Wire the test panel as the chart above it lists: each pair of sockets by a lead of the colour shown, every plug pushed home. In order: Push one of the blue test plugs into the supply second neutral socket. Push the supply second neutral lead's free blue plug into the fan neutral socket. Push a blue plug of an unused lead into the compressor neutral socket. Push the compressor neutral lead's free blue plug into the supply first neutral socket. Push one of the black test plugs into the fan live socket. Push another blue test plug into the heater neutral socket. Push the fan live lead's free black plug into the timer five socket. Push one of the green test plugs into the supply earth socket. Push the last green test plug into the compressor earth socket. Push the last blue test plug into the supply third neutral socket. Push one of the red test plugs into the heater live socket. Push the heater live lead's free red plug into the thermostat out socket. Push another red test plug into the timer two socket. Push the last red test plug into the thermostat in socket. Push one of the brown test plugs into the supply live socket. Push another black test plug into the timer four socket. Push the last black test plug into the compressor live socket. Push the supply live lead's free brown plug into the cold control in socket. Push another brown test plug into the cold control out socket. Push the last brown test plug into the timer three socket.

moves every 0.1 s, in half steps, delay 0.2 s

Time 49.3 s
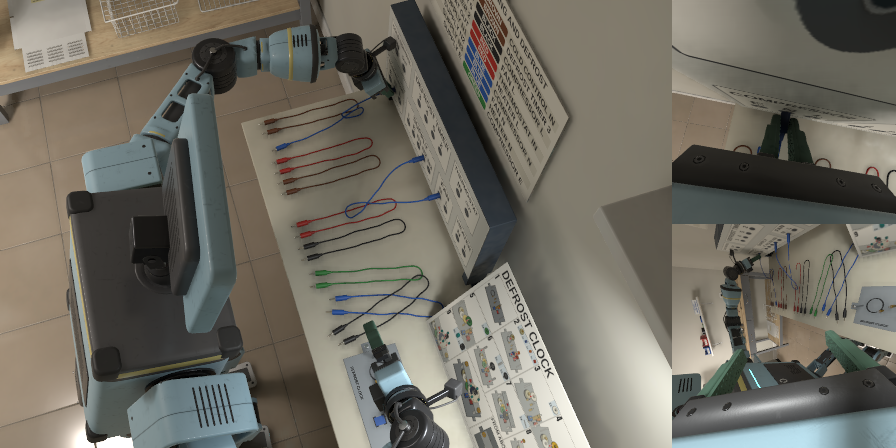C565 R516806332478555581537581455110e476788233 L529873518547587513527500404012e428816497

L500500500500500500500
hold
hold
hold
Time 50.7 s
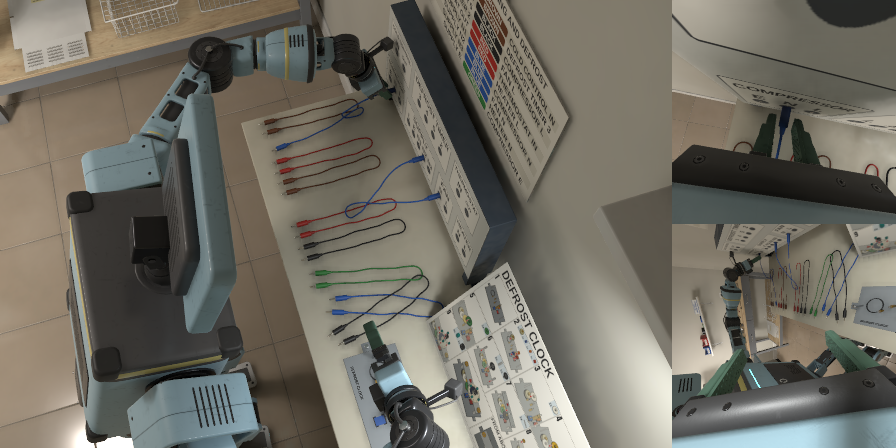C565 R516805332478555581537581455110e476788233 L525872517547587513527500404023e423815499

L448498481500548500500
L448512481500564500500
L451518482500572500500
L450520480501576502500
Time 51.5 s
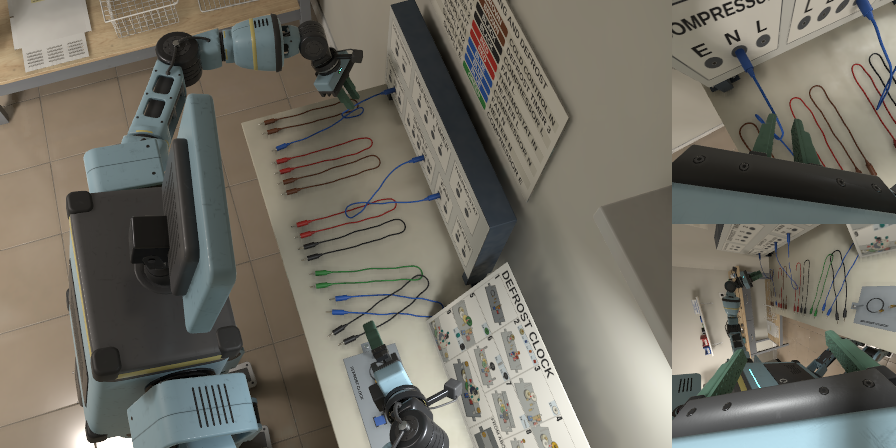C565 R516805332478555581537581455110e476788233 L503874508540588473445500416023e407817502

L446522481500576500500
L447520482500576500500
L447520482503576500500
L445522484503576500500e518502497
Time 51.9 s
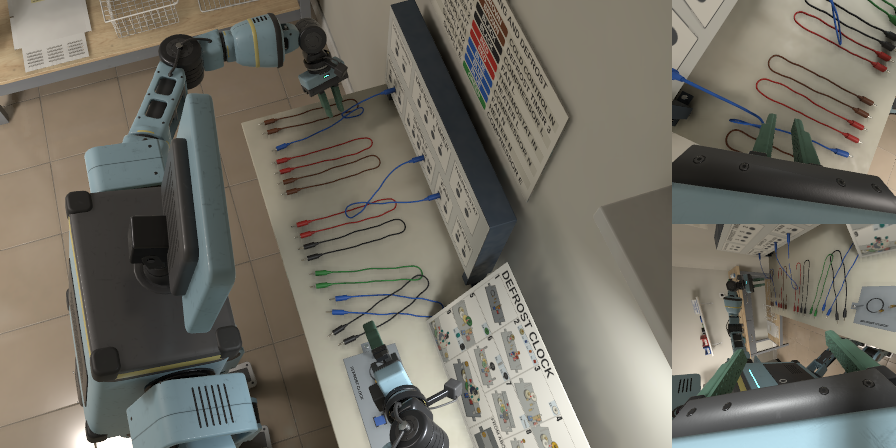C565 R516806332478555581537581455110e476787233 L491878504519587455408500460023e410820502

L446520485500576500500e515500496
L446520485500578500500e513504498
L445520486502576499500e504504499
L445520486502576499500e500502500
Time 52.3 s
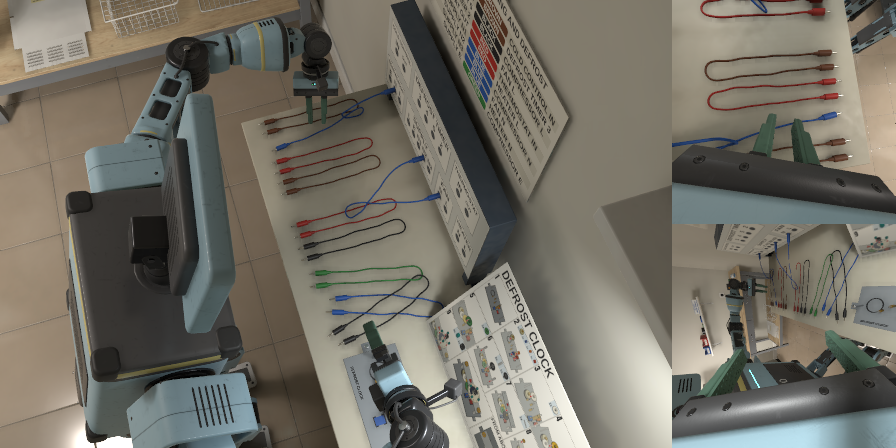C565 R516806332478555581537581455110e476788233 L479883500491588452402500518023e413820501

L446520488501576502500
L449522488501574502500
L453518490500570500500
L462514493500554500500
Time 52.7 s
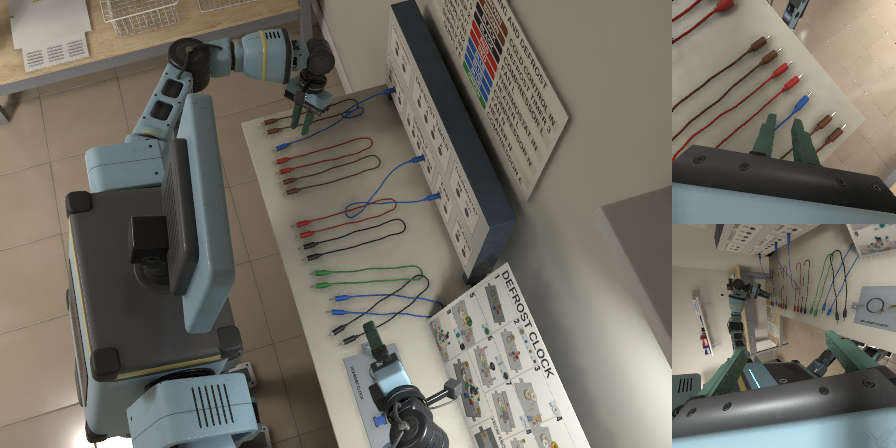C565 R516806332478555581537581455110e476788233 L467887497466588466428500569023e412821501

L475510496500536500500
L489504498500518500500
hold
L500500500
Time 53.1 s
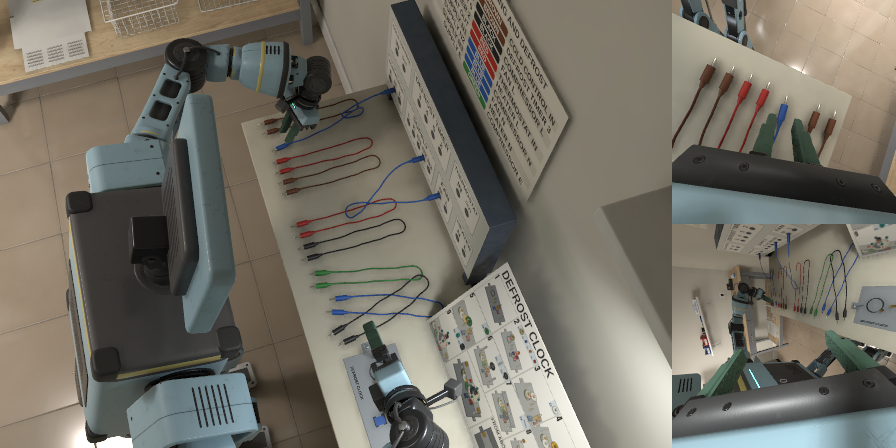C565 R516805332478555581537581455110e476788233 L460890496456588480458500591023e410821501

hold
hold
L495514496500500500500
L492526493500502500500
L491534494
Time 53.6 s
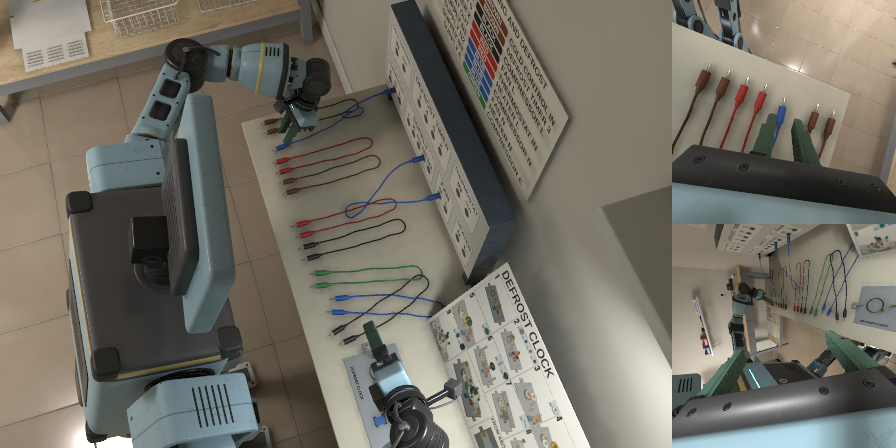C565 R516805332478555581537581455110e476787233 L460890496456588480458500591023e410822502

L492538496
L495532496
L499522498
hold
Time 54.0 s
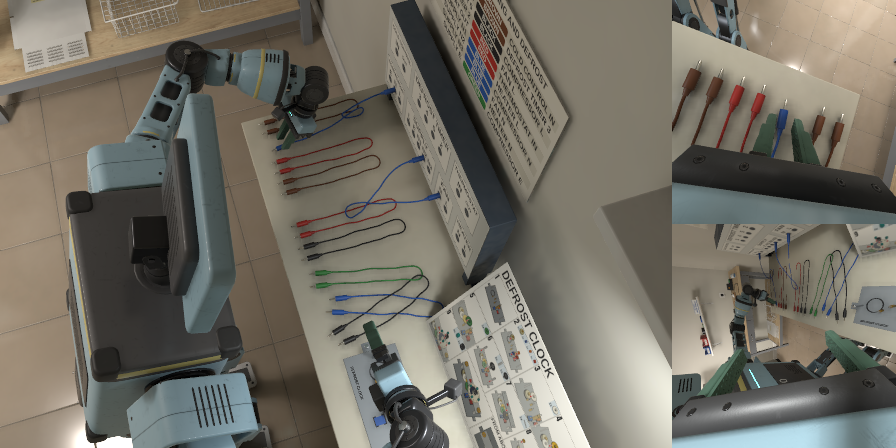C565 R516806332478555581537581455110e476788233 L458898494456588480459500591023e410824501

L500504500
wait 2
L500502500500500500477
L500500500
Le501492502
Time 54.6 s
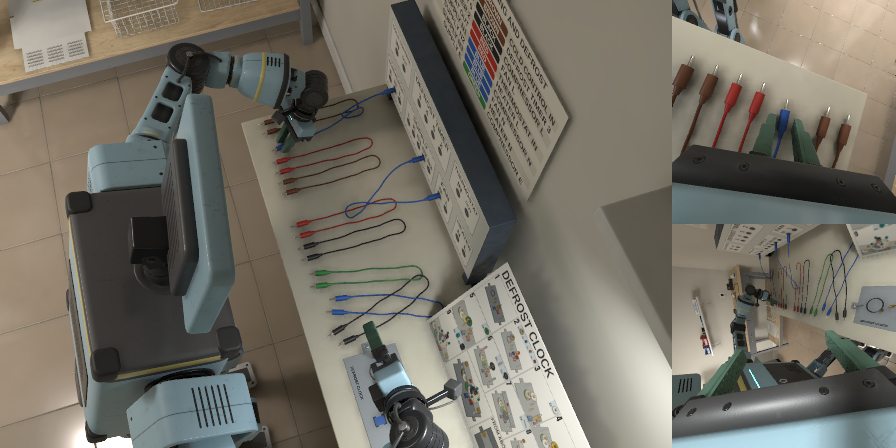C565 R516806332478555581537581455110e476788233 L458900494456588480459500591023e410825501

hold
hold
hold
hold
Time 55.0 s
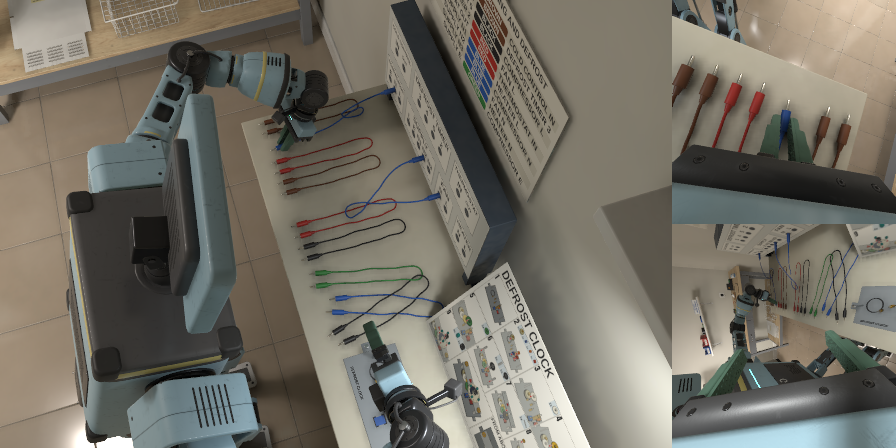C565 R516806332478555581537581455110e476788233 L458900494456588480459500591012e410824501

hold
L500490500
L502478499
L512464496500488500500
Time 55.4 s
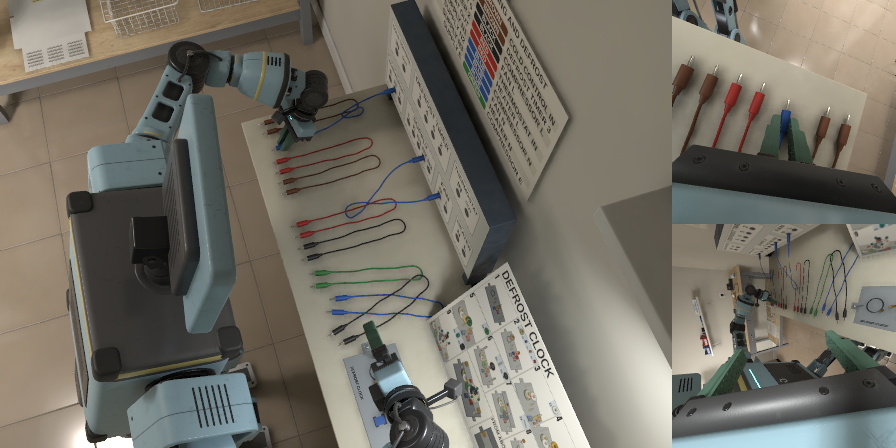C565 R516806332478555581537581455110e476788233 L457899494456588480459500591012e410824501

L526456491500474500500
L544456485500454500500
L562458479498438501500
L572462476498430501500
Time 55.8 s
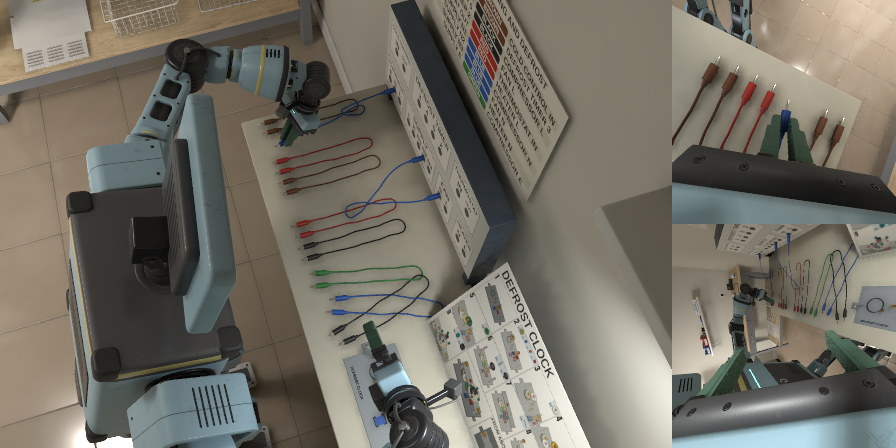C565 R516805332478555581537581455110e476788233 L463890492461588472441500581012e411822501

L575462476500426500500
L575462476500424500500e512488499
L575464476500424500500e507486500
L572466479500424500500e498490501
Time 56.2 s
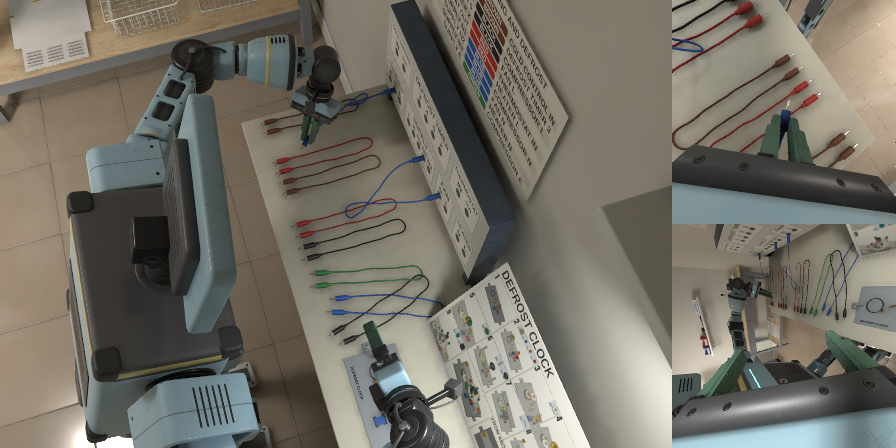C565 R516806332478555581537581455110e476788233 L480882487482588456407499537012e415820501

L569470478499424498500e494492502
L566476481499424498500e490492503
L558482481498424501500
L556484481498424501500
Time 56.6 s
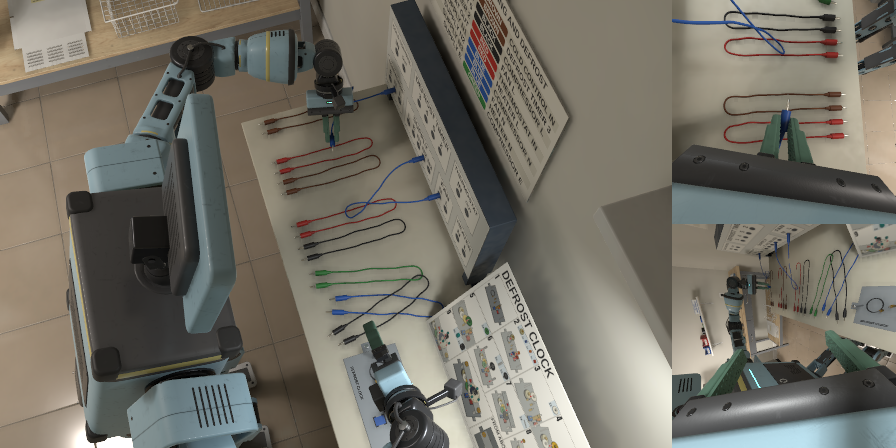C565 R516805332478555581537581455110e476787233 L495875483510588453402500480012e414818501

L557482482500424500500
L557484482500424500500
L557486482500424500500e512486499
L558486484500426500500
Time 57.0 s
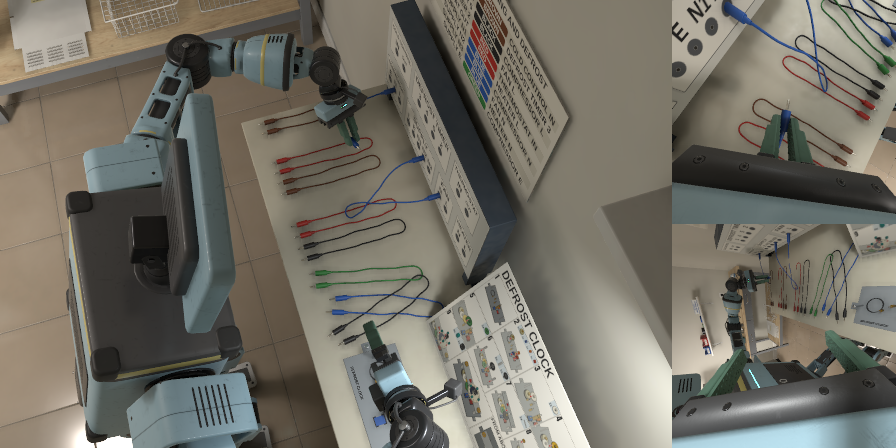C565 R516806332478555581537581455110e476787233 L508872479533588466429500430012e413817501

L556488485498426501500
L555490484498426501500
L555490484499428498500
L554494485499430498500
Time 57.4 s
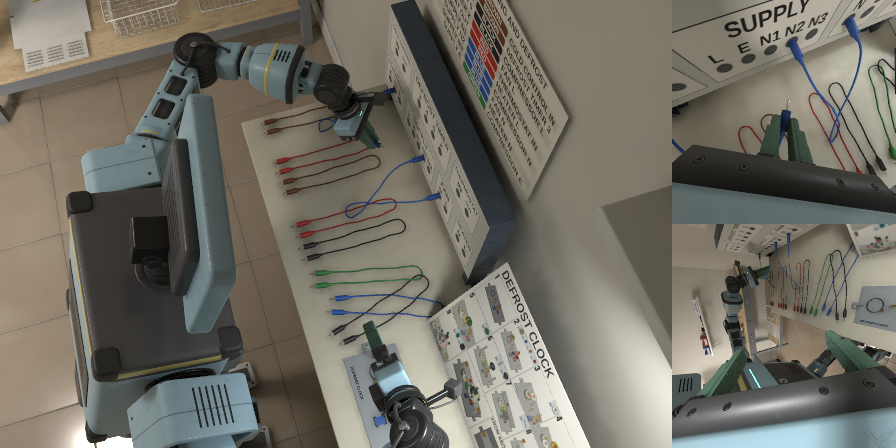C565 R516805332478555581537581455110e476788233 L521869476546588489477500403012e421815499

L549500488498436501500e566492471
L541510494500454500500
L532520499500472500500
L518526501500486500500
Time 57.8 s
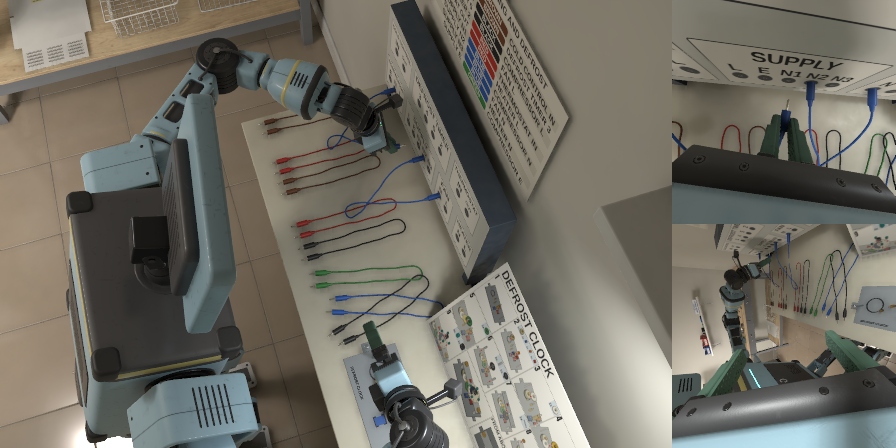C565 R516805332478555581537581455110e476787233 L532869473547588510522500402012e434814494

L511518502
L506510501
hold
hold
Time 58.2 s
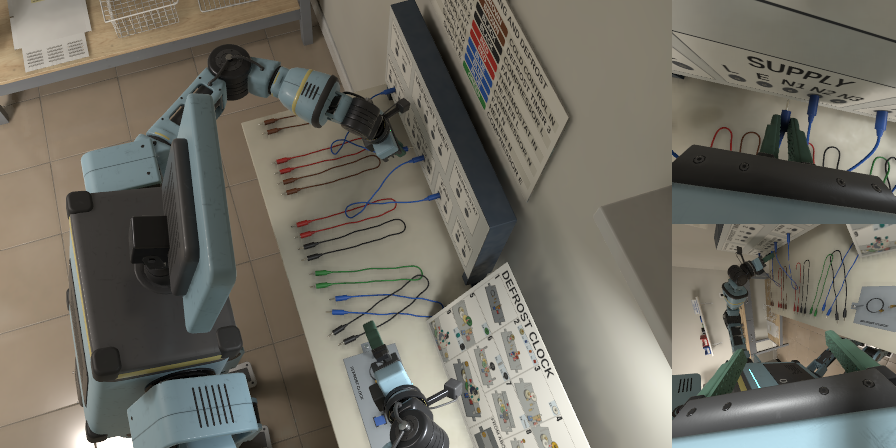C565 R516806332478555581537581455110e476788233 L535873474546588513528500404012e437816492

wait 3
L504500502
L507500502
L508500501
L510500503
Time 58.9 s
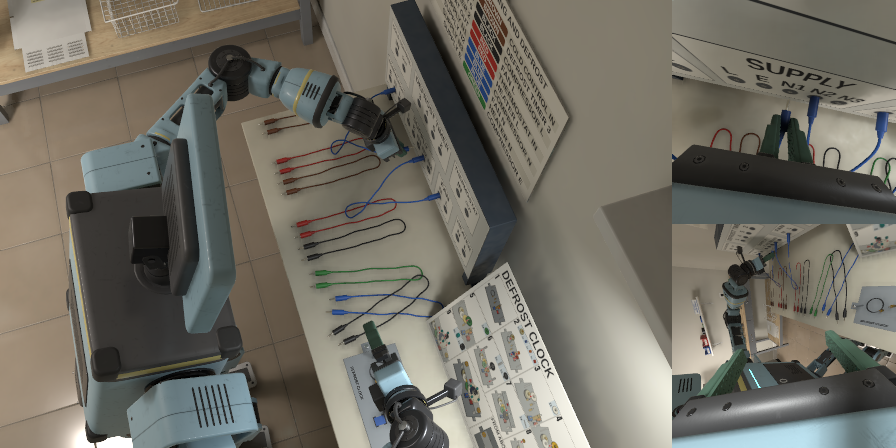C565 R516806332478555581537581455110e476788233 L536873474546588513527500404012e438816492

L511500502
L511500502
L511500502
L510500503
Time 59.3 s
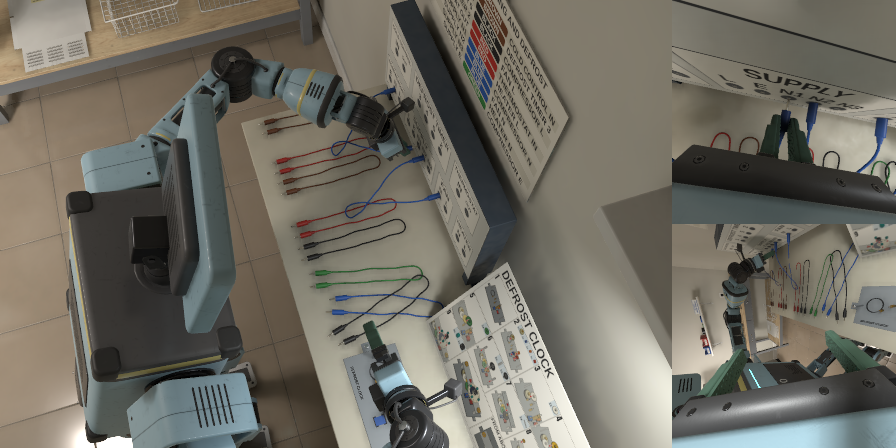C565 R516806332478555581537581455110e476788233 L538873475546588513527500404012e440816491

L512500503
L514500502
L514500502
L513500500
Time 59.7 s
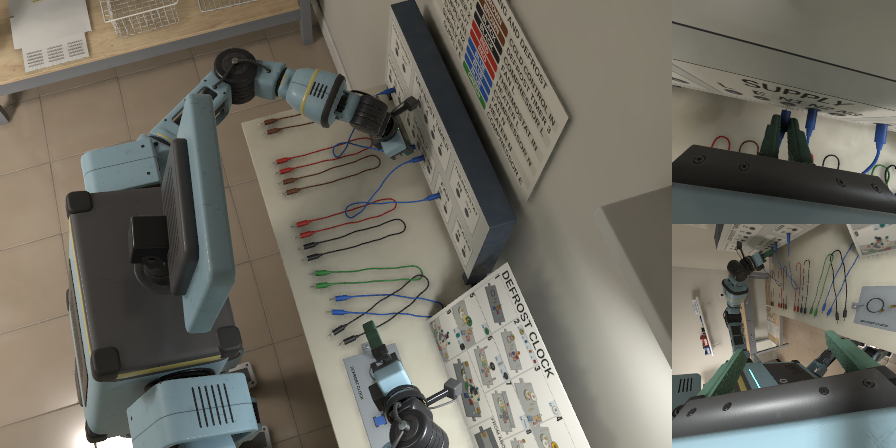C565 R516805332478555581537581455110e476788233 L540873476546588513528500404012e441816490

L514502502
L517502502
L518502501
L520502503
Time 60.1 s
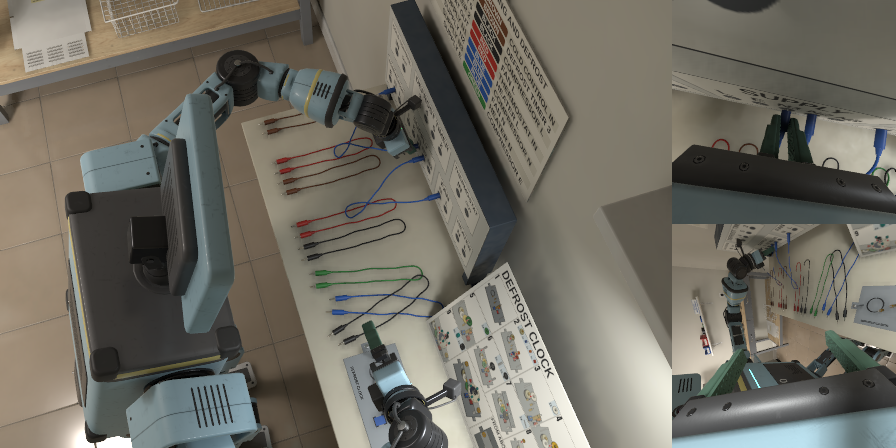C565 R516805332478555581537581455110e476788233 L541873476546588513528500404012e443817488

L524502505
L526502505
L506504501500500500500
L506502501499500496500
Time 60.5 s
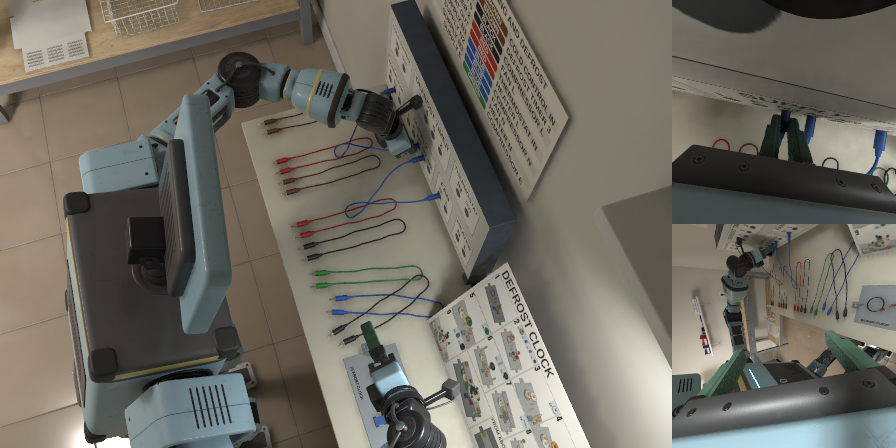C565 R515805332478555581537581455110e476788233 L542873476544589513528500404012e444817487

hold
hold
hold
hold
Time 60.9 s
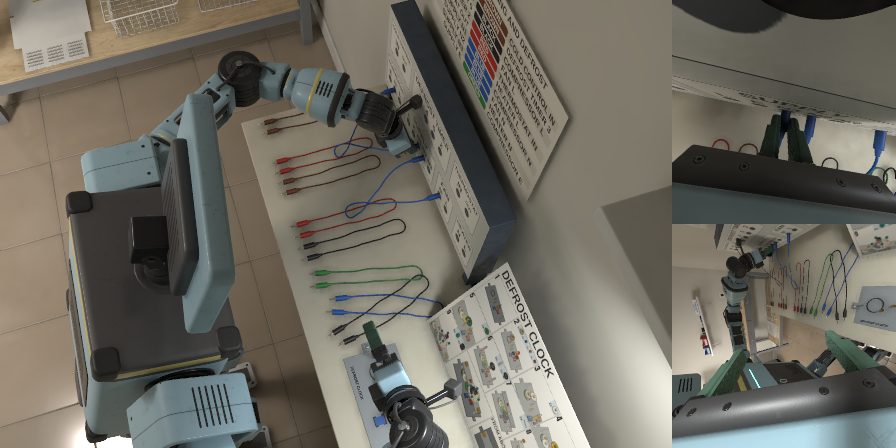C565 R516805332478555581537581455110e476788233 L542873476545589513528500404012e443817488

hold
L503502500500500500500
hold
hold
hold
L500500500
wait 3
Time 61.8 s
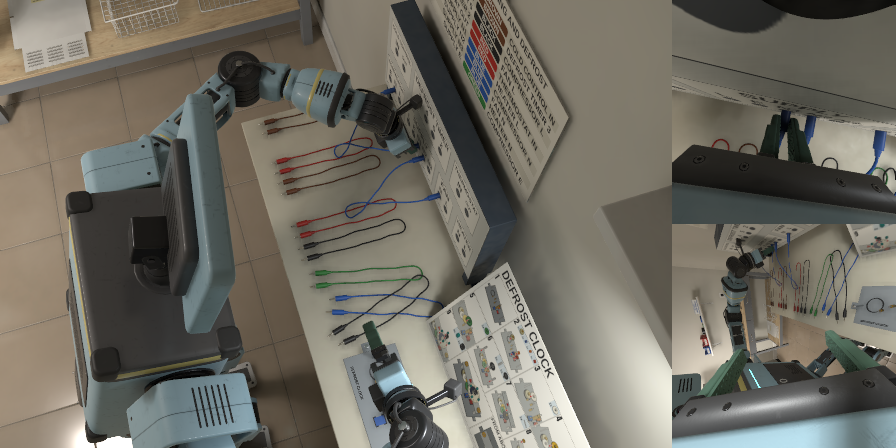C565 R516806332478555581537581455110e476788233 L542873476545589513528500404012e443817488

L500500500500500500511
hold
hold
hold
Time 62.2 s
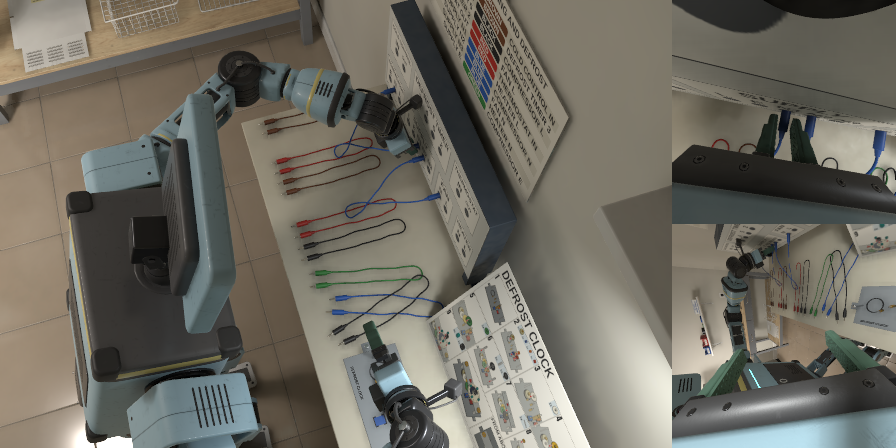C565 R516805332478555581537581455110e476788233 L542873476545589513528500404023e443817488

hold
L496496498
L489490496500500497500
L476482488502506496500
L462478476500512497500
L458484454500528500500
